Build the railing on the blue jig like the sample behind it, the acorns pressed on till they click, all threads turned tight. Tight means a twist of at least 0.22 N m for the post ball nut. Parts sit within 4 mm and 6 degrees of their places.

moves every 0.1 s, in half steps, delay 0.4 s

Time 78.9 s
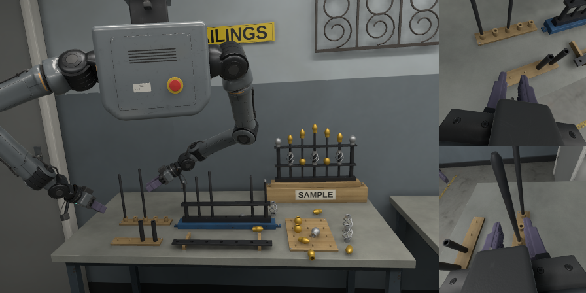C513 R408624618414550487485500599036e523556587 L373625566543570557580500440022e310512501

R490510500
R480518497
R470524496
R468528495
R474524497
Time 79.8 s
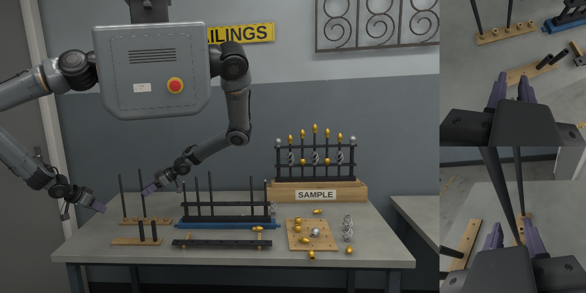C513 R402630617414550487485500599036e515557587 L373625566543570557580500440022e310512501

hold
R500500500500500500464
hold
hold
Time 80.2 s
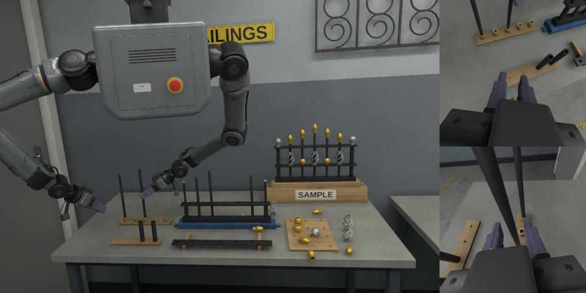C513 R400632616414550488486500599036e512558587 L373625566543570557580500440022e310512501

hold
hold
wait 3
R500498500
R500486500
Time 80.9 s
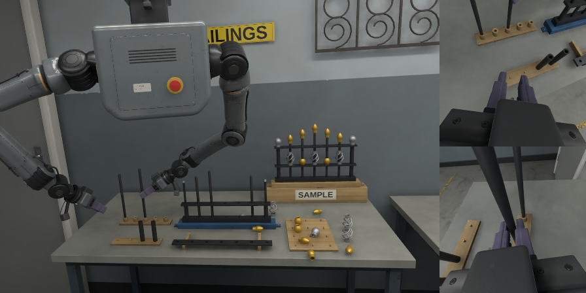C513 R400632616414550488486500599011e512558587 L373625566543570557580500440022e310512501

R500468500
R499448502
R498432499
R498410486500504500500
R498398470499510502500
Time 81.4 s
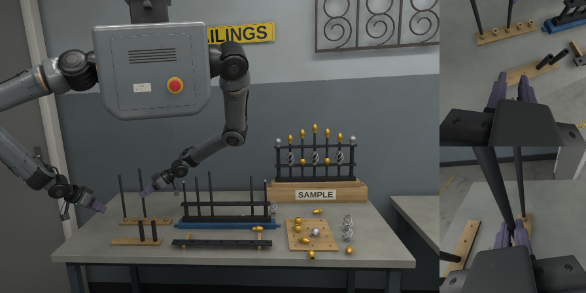C513 R400631616414550488486500599011e513558587 L373625566543570557580500440022e310512501

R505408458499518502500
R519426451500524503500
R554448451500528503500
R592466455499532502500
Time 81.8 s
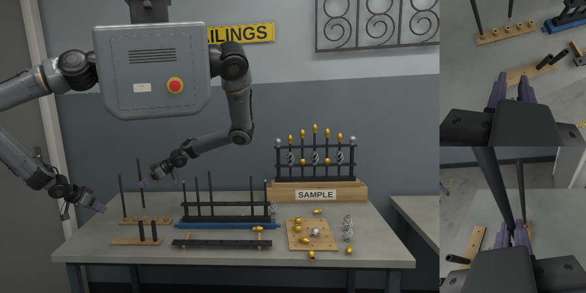C513 R400616615415551489487500599011e521557587 L373625566543570557580500440022e310512501

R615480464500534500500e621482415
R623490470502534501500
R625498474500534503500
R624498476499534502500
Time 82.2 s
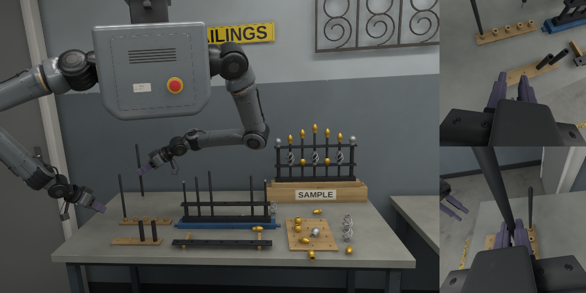C513 R405600606414550504504500600011e536560576 L373625566543570557580500440022e310512501

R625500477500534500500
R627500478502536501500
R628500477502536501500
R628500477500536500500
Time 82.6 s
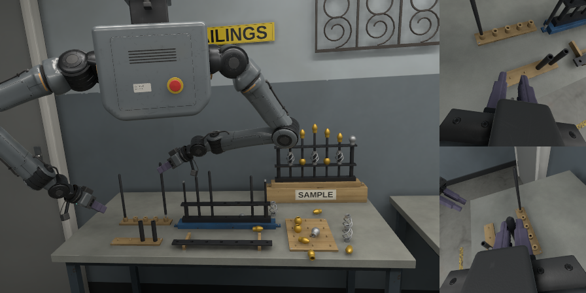C513 R432597599417550526530500595011e562553556 L373625566543570557580500440022e310512501

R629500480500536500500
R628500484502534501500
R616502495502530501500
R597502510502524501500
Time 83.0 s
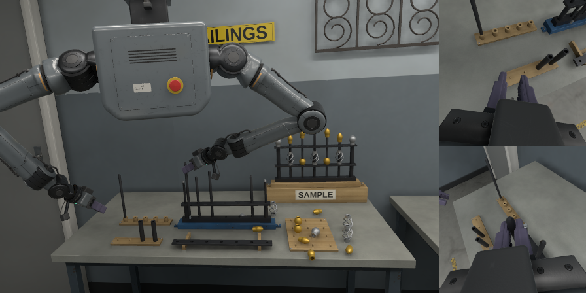C513 R460597593427550547554500584011e580537541 L373625566543570557580500440022e310512501

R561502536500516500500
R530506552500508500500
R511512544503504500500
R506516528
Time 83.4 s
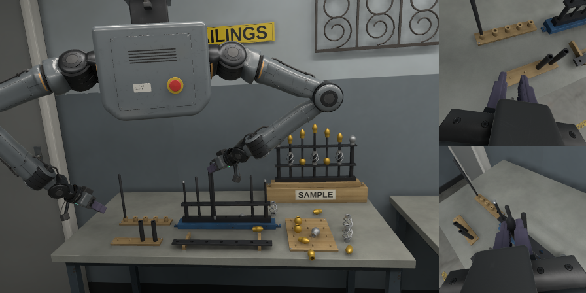C513 R487597590441550563573500568011e589519537 L373625566543570557580500440022e310512501

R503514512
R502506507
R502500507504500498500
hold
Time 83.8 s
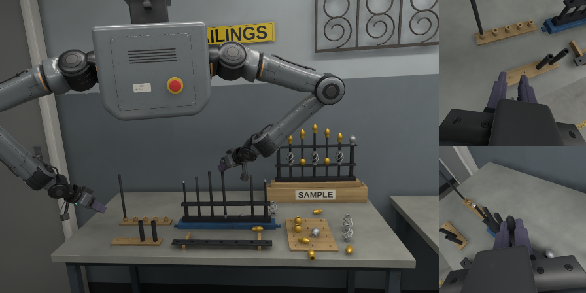C513 R496598598445551567578503562011e591515540 L373625566543570557580500440022e310512501

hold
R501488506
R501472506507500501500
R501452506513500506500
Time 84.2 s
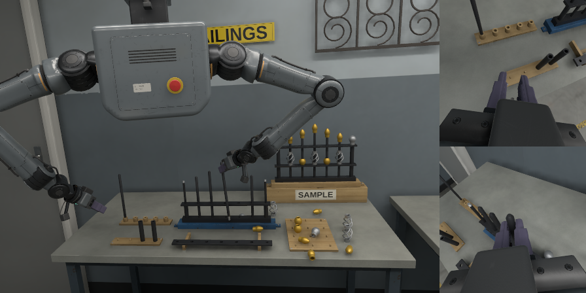C513 R496600599446551567579502562011e590517539 L373625566543570557580500440022e310512501

R498434506518500509500
R499430507519500508500
R501438506518500506500
R503454502515500507500
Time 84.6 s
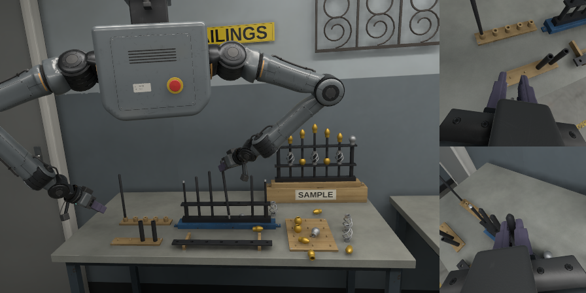C513 R496598599446551567579502562011e591515540 L373625566543570557580500440022e310512501

R504470501
R502486501
hold
hold
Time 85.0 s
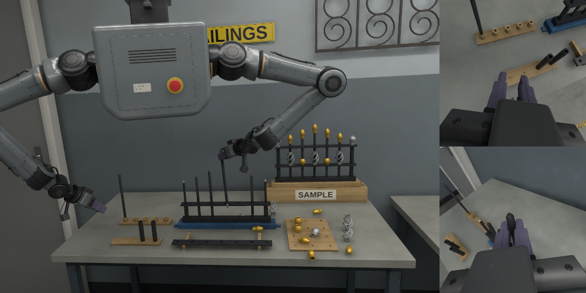C513 R496584599443541572579501562011e593508542 L373625566543570557580500440022e310512501

hold
R501490498505500504500
R500480497508500506500
R500478497508500506500
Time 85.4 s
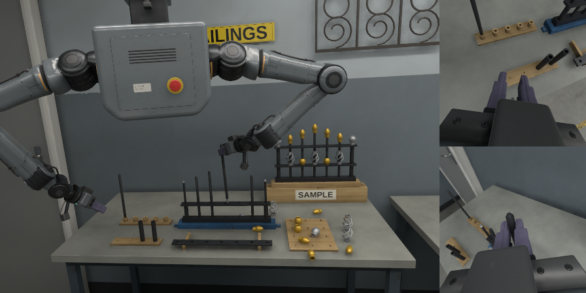C513 R497581599443537573579500562011e593507543 L373625566543570557580500440022e310512501

R498482499508500506500
R500488500
R500496500
hold
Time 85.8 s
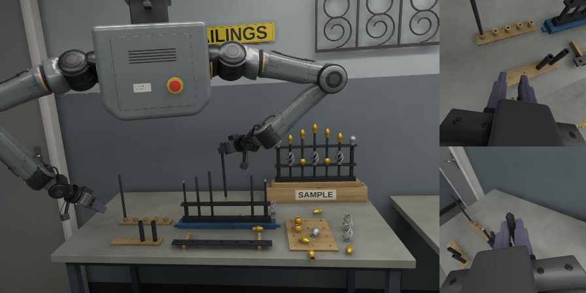C513 R497578599442533574579500562011e593506543 L373625566543570557580500440022e310512501

hold
R499510502
R499520502
R499526502
R502528501
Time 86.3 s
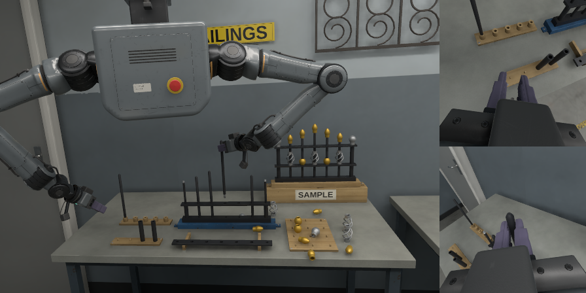C513 R497576599441530575579500562011e593506543 L373625566543570557580500440022e310512501

R502530501
R500532500
R500532500e492524494
R500532500e491524495
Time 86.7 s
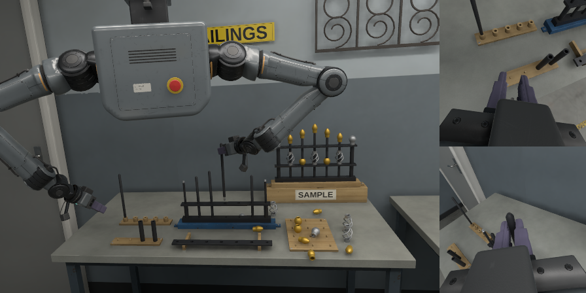C513 R496579599441529575579500562011e593510541 L373625566543570557580500440022e310512501

R500540500
R501548498
R500544500
R500534500
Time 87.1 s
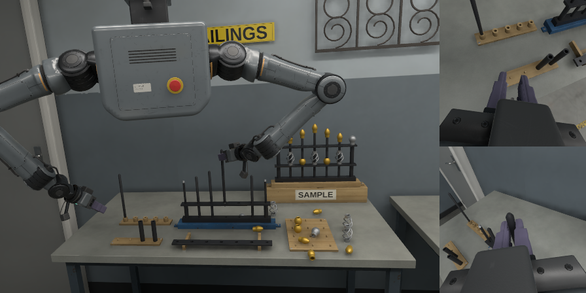C513 R496587599441529575579500562011e591515538 L373625566543570557580500440022e310512501

R500528500
R500526500
R500524500
R500518500
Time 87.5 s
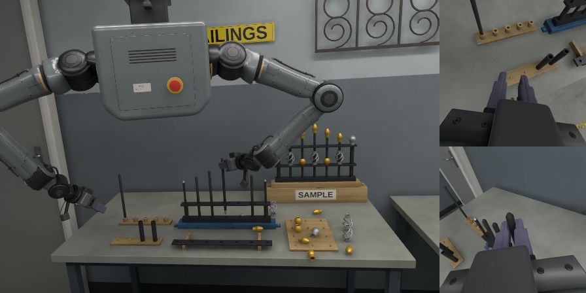C513 R496596599441529575579500562011e588522535 L373625566543570557580500440022e310512501

R502510501
hold
hold
hold
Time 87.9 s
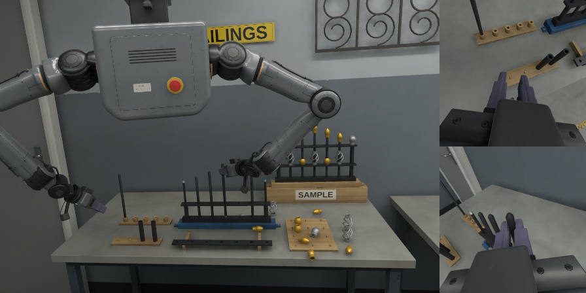C513 R496602599441529575579500562011e586526534 L373625566543570557580500440022e310512501

R500500500500500500500
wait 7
R500500500500500500525
hold
hold
hold
hold
hold
hold
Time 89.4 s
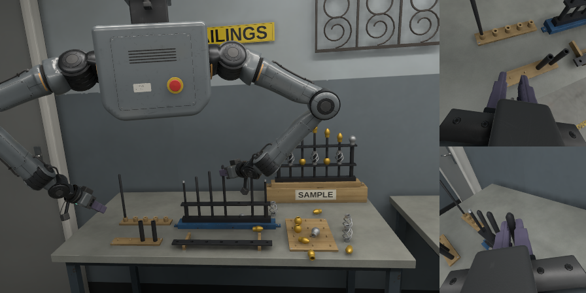C513 R497604599441529575579500562011e586527533 L373625566543570557580500440022e310512501

hold
R502498497
R511490486
R521482468
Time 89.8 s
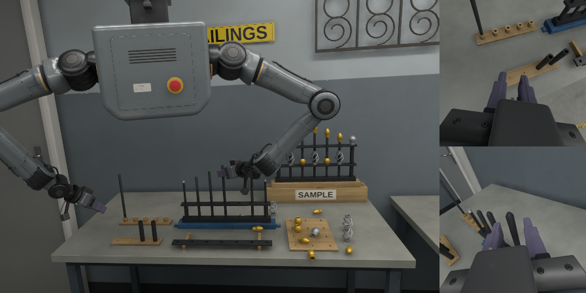C513 R497604599441529575579500562036e586527533 L373625566543570557580500440022e310512501

R526476444
R522476428500498497500
R498488435500496497500
R466502455498492496500
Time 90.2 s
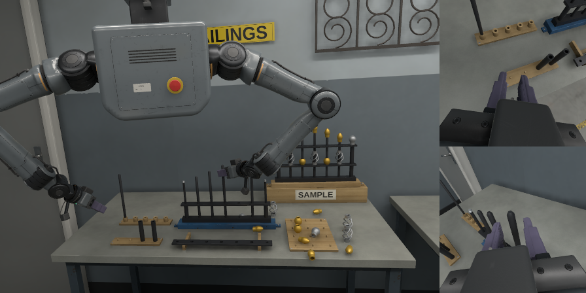C513 R497603599441529575579500562036e586525533 L373625566543570557580500440022e310512501

R424514480495488493500
R395520503493484489500
R381524518493480489500
R378524525493478489500
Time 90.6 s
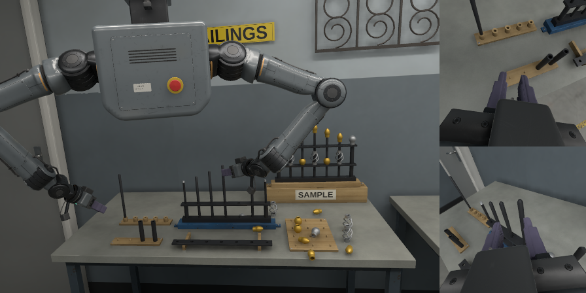C513 R501598585440531574578499563036e589518532 L373625566543570557580500440022e310512501

R378524528493476489500
R378524528493476489500
R377526530493476489500e434580542
R377524530493476492500
